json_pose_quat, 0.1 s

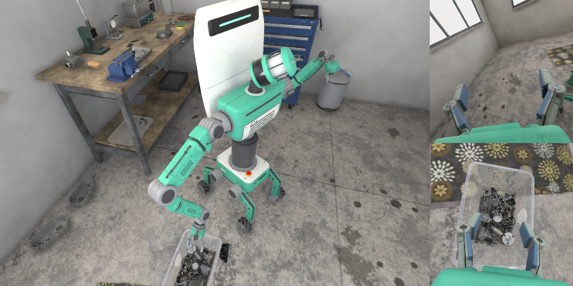R 174 -583 263, 24 -51 -83, -91 -42 0, 73. L 225 584 879, 80 -55 -23, -58 -80 -14, 116. Base. Camera 662 -838 1611, -53 47 -70, 68 73 -2
{"right": {"position": [0.174, -0.583, 0.263], "rotation": [0.159, 0.807, -0.512, 0.247], "gripper": 0.073}, "left": {"position": [0.225, 0.584, 0.879], "rotation": [0.140, 0.733, -0.284, 0.603], "gripper": 0.116}, "base": [0.000, 0.000, 0.000]}

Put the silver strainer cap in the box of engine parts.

{"right": {"position": [0.175, -0.583, 0.263], "gripper": 0.076}, "left": {"position": [0.226, 0.584, 0.879]}}
